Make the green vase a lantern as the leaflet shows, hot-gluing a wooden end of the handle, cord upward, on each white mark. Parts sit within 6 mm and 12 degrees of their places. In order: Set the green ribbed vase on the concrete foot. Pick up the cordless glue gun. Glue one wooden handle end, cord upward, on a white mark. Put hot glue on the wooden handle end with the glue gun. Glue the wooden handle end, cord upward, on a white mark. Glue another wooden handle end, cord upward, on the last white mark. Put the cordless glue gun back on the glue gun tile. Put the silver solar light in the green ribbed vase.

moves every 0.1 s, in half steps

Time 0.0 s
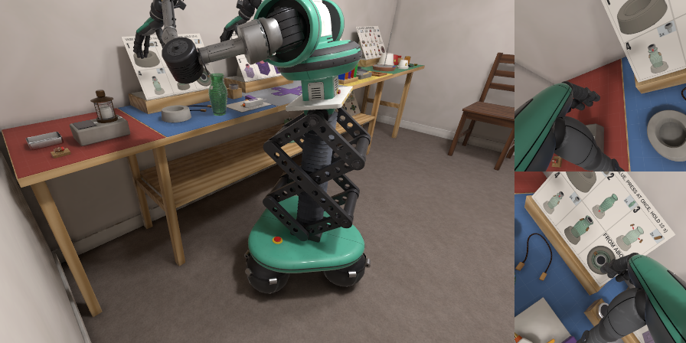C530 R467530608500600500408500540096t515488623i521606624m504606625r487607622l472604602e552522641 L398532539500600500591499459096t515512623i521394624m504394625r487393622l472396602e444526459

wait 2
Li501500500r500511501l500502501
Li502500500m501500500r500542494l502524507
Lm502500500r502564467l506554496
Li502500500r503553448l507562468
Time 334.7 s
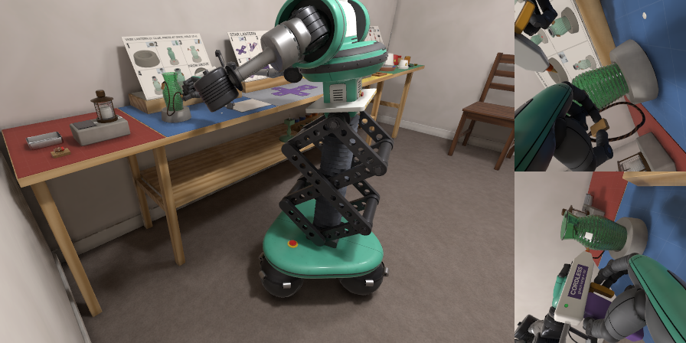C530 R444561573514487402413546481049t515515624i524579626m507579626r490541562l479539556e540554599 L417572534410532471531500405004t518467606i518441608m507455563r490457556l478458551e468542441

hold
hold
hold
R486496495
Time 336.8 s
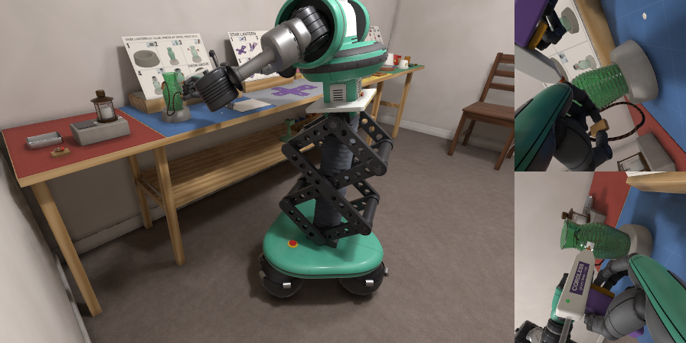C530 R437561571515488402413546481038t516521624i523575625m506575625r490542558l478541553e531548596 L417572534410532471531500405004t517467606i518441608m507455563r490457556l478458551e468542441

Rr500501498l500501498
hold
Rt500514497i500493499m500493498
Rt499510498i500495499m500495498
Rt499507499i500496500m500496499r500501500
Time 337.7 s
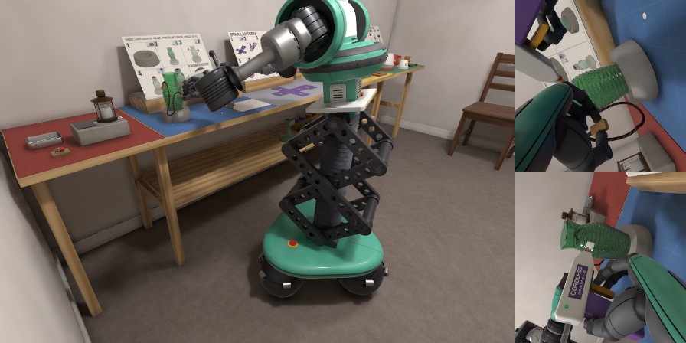C530 R437561571515488402413546481046t514516625i524577625m506577625r490543557l478541551e531548596 L417572534410532471531500405004t517467606i518441608m507455563r490457556l478458551e468542441

Ri500498500r500499503l501499503
Rt502507499m500497500
Rr500499502
R510496504r500499502l500500502
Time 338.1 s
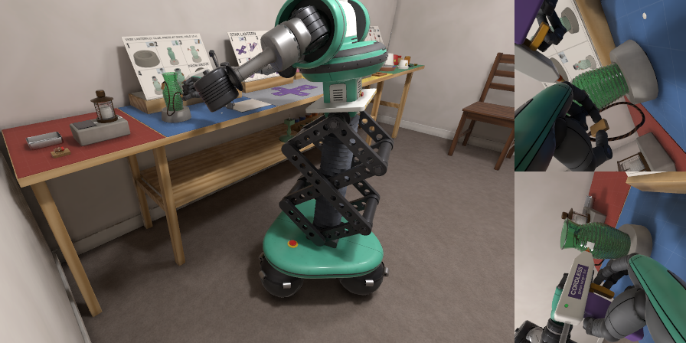C530 R437561571515488402413546481047t515516625i524578626m506578626r490541560l479540554e531548596 L417572534410532471531500405004t517467606i518441608m507455563r490457556l478458551e468542441

R531488510
R553486528501500501500 L506496508500496503500
R558490558509496503500t500506499r500500501l501499501 L518488528500488503500
R552500585513492504500 L531478551500478503500
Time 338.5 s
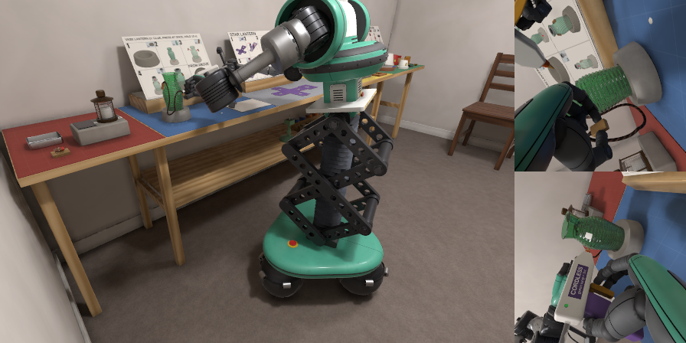C530 R447559579517492402413546482047t515515625i524578626m506578626r490541561l479540556e540553601 L419570537411531466536500407004t517467606i518441608m507455563r490457556l478458551e468544445

R538506599516490507500 L540470571499470501500
R530512594516490507500 L534466581499466501500
R522508576513490504500t501507499 L501458581499466504500e503498640
R516506550509492503500 L471460569499470504500
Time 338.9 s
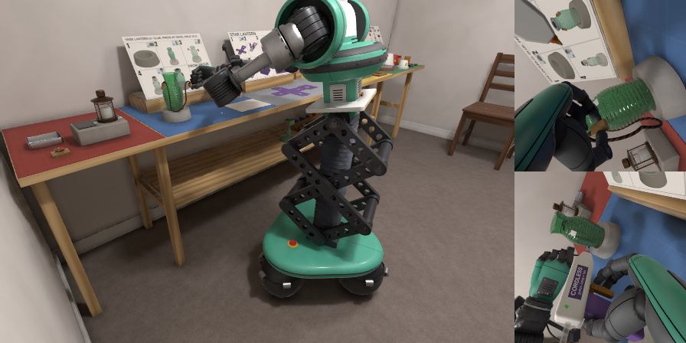C530 R453562597523502403413545481048t514515624i524578626m506578626r490541562l479540556e538544607 L423563552421529446557501418004t517467606i518441608m507455563r490457556l478458551e468548471

R508500524 L461466551500478503500
L468478531500486500500
L482488513
hold
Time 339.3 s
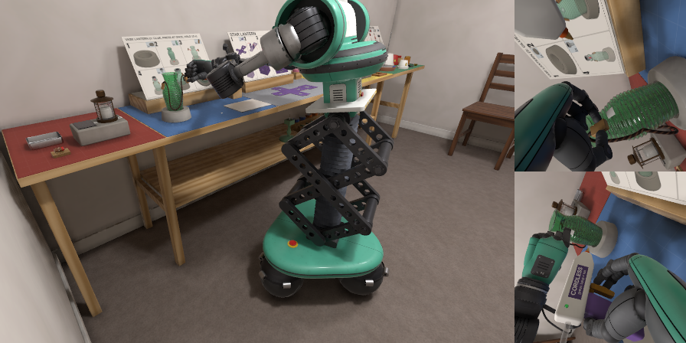C530 R454562598524503403413545480047t514515624i524578626m506578626r490541562l479540556e536541607 L418559558427529438564500423004t517467606i518441608m507455563r490457556l478458551e469544485

hold
hold
hold
hold
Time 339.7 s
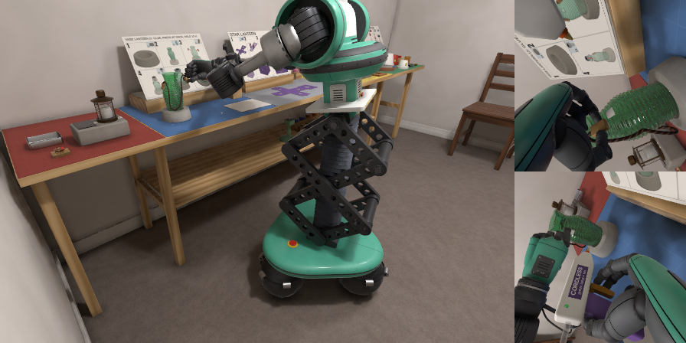C530 R454562598524504403413545480047t514515624i524578626m506578626r490541562l479540556e536541607 L417559558426529439564500423004t517467606i518441608m507455563r490457556l478458551e469544484

hold
hold
L489510495507500496500
L479522494512500490500
L470520502511500491500
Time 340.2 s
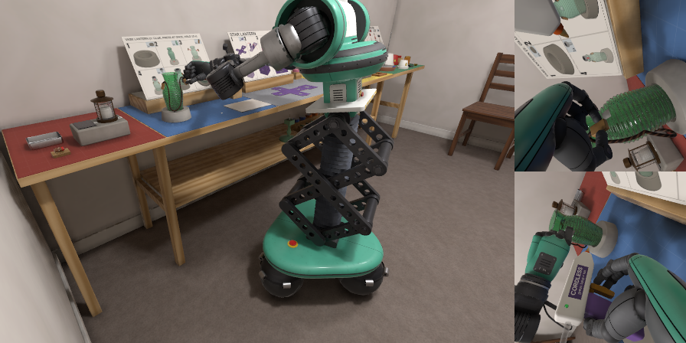C530 R454562598524504403413545480047t514515624i524578626m506578626r490541562l479540556e536541607 L415562557427534440564502423004t517467606i518441608m507455563r490457556l478458551e469545483

L469510515505500494500
L474502516
L480502509
L486500498501502501500
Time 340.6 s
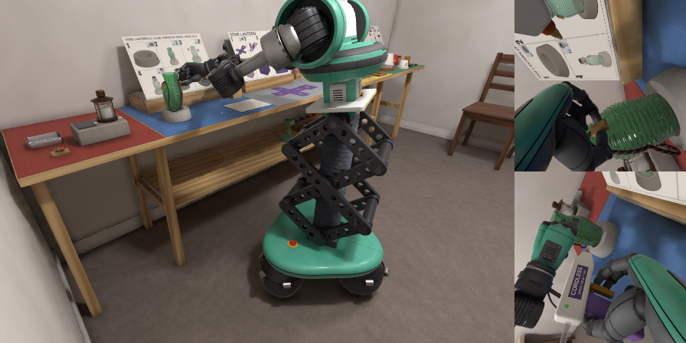C530 R454562598524503403413545480047t514515624i524578626m506578626r490541562l479540556e536541607 L410564560428537441564501423004t517467606i518441608m507455563r490457556l478458551e470544486

L490498493
L494498492
L498500496
hold
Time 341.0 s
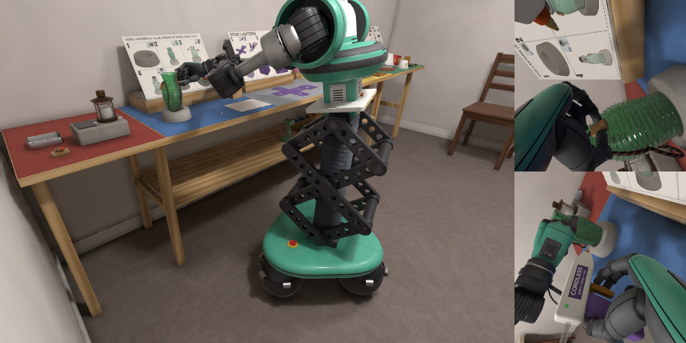C530 R454562598524504403413545480047t514515624i524578626m506578626r490541562l479540556e536541607 L408563559428537442563502423004t517467606i518441608m507455563r490457556l478458551e469544484

hold
hold
hold
hold
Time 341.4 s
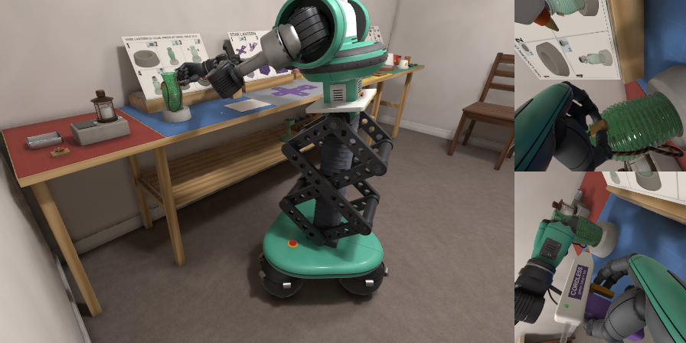C530 R454562598524504403413545480047t514515624i524578626m506578626r490541562l479540556e536541607 L409563559428537442563502423004t517467606i518441608m507455563r490457556l478458551e469544484

R507500501507496507500
R513502504516494512500
R520504508522490518500 Lt501497499
R524504509525486520500
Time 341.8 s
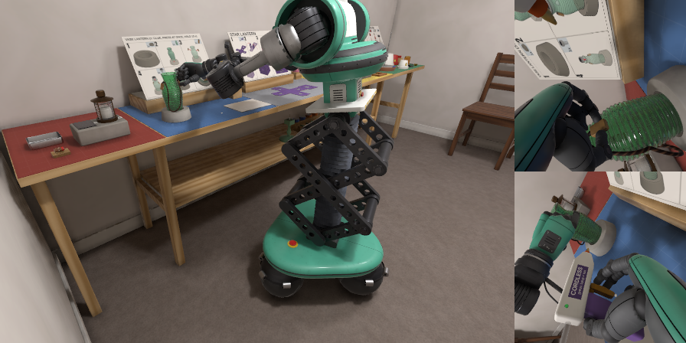C530 R457563599527515405410540481047t514515624i524578626m506578626r490541562l479540556e538542609 L409563559428537442563502423004t517467606i518441608m507455563r490457556l478458551e469544484

R526504511528486523500
R527504509528486523500
R529504510528486523500e535506522
R529504510528486523500
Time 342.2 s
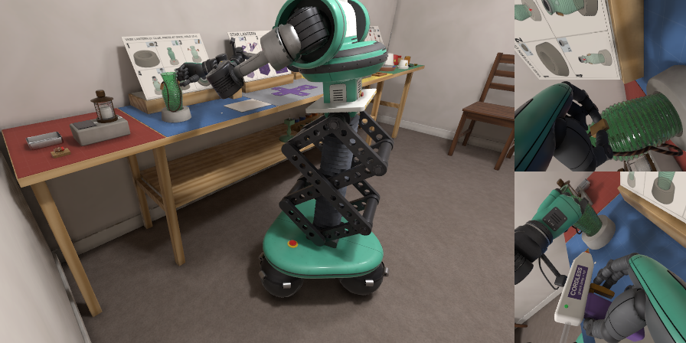C530 R462565602532538413407529478048t514515624i524578626m506578626r490541562l479540556e544544612 L408564559428537442564502423004t518467607i518441608m507455563r490457556l478458551e469544484

R529504508528486523500
R529504508528486523500
R529504508528484523500
R530504509526484522500
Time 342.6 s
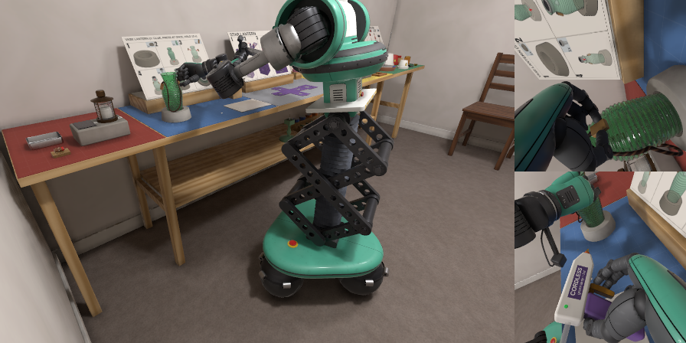C530 R468568604532560427405518473048t514515624i524578626m506578626r490541562l479540556e552546616 L408564559428537442563502423004t518467607i518441608m507455563r490457556l478458551e469544484

R529504508525486523500
R529504508526486525500
R529504508528486523500
R530504509528486523500
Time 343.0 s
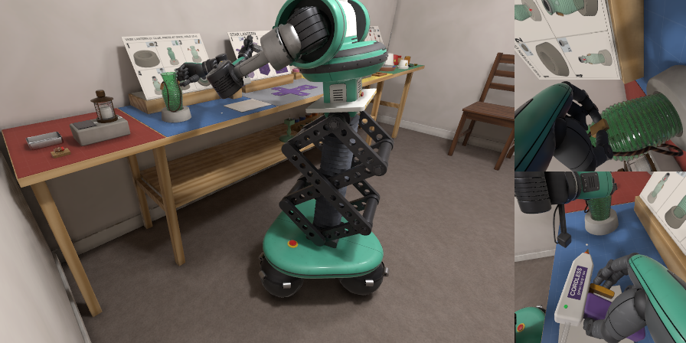C530 R474570606527578443406508466048t514515624i524578626m506578626r490541562l479540556e561547619 L408564559428537442563502423004t518467607i518441608m507455563r490457556l478458551e469544484

R531506508528486523500
R531506508528486523500
R530508506526486522500
R531506508526486522500
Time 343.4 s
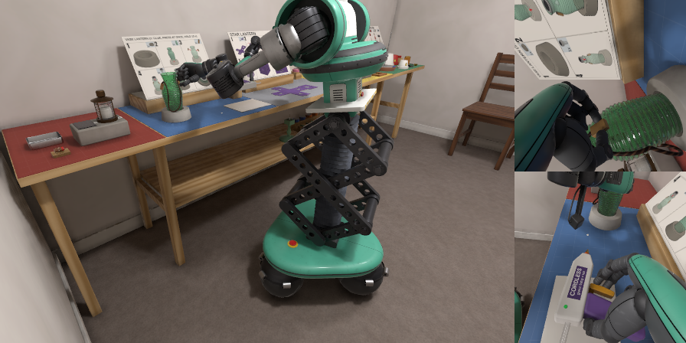C530 R480572608517591463409500458048t514515624i524578626m506578626r490541562l479540556e572548621 L408564559428537442563502423004t518467607i518441608m507455563r490457556l478458551e469544484

R531508508528484523500
R531510508528484523500e558490511
R528524505525486520500
R524538503520490516500
